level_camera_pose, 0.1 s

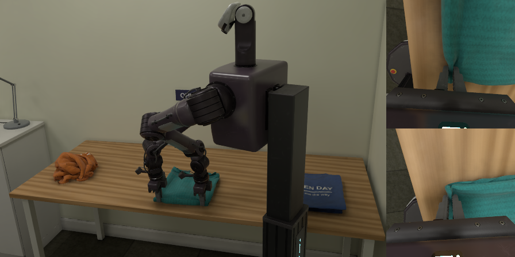R -201 918 1624, 4 99 13, 27 -14 95, 7. L 2 917 1576, 3 99 14, 27 -14 95, 9. Base. Camera 938, -2 33 94, 100 5 0
R450730656504599513527486595007 L500729644503599514527486595009 B500500500

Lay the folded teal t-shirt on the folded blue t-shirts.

R450728657503599512526487596004 L500728644503599513527486595004
